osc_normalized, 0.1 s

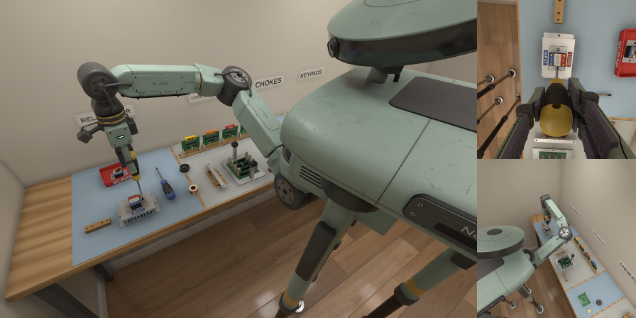R 626 288 205, 0 -1 -100, 98 -19 1, 30. Base. Camera 66 419 637, 53 -56 -64, -71 -70 3

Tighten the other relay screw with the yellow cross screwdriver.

[-0.004, 0.002, 0.000, 0.000, 0.000, -0.345, 1.00, 0.000, 0.000, 0.000]
